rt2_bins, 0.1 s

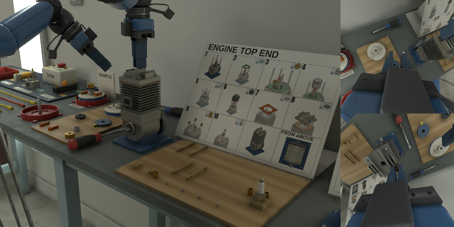R 575 145 213, 0 0 -100, 34 94 0, 9. L 578 296 189, 54 -40 -74, -60 -80 0, 24. Base. Camera -175 -603 415, 72 61 -31, 65 -76 0

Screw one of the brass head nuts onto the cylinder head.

0 128 128 128 128 128 85 255 128 128 128 128 128 128 191 128 128 128
